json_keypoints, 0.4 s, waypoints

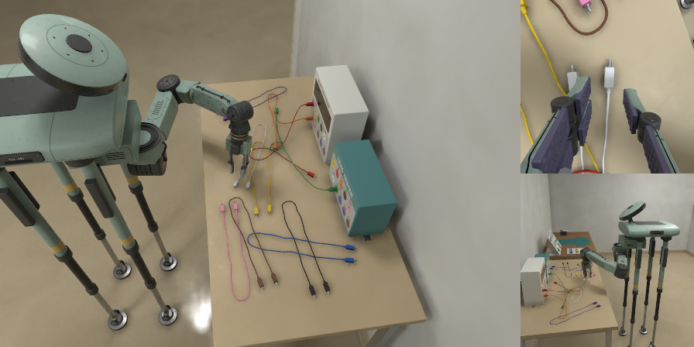R 527 45 68, -10 -22 -97, -90 43 0, 34. Base. Camera 477 -896 1175, 9 63 -77, 99 -14 0
{"arm": {"points": [539.1, 70.8, 184.6, 551.1, 33.3, 68.0, 502.3, 56.4, 68.1]}, "base": [0.0, 0.0, 0.000]}

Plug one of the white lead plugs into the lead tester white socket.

{"arm": {"points": [536.7, 66.2, 176.9, 547.0, 27.9, 60.5, 499.1, 52.7, 60.6]}, "base": [0.1, 0.0, 0.000]}
